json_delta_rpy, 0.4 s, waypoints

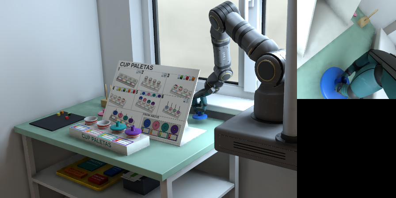R 487 -214 48, 0 0 -100, 100 2 0, 4, tips 13 28 104, 13 52 105, 5 37 57. Base. Camera -470 1235 640, 62 -73 -29, -77 -64 -6

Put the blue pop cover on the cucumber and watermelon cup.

{"arm": {"position": {"x": -35.9, "y": 46.1, "z": 91.4}, "rotation": {"roll": 0.1, "pitch": 0.1, "yaw": 0.1}, "grip": 0.00, "thumb": {"thumb_x": 0.3, "thumb_y": 4.5, "thumb_z": -1.2}, "index": {"index_x": 0.9, "index_y": -4.4, "index_z": -1.3}, "middle": {"middle_x": -0.1, "middle_y": -0.1, "middle_z": 0.4}}, "base": {"forward": 0.0, "left": -0.1, "turn_left": 0.0}}
